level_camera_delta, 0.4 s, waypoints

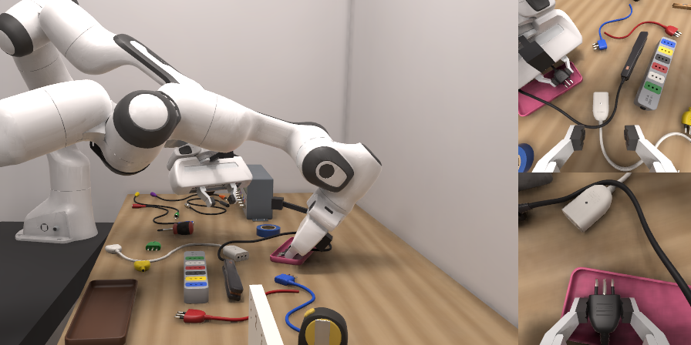R 82 394 1240, -58 81 11, 18 0 98, 34. L -81 288 1276, 40 72 -58, -83 0 -56, 44. Camera 413, 0 17 99, 100 -2 0

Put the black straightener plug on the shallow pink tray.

R500500501500500500512 L482470515500500500500
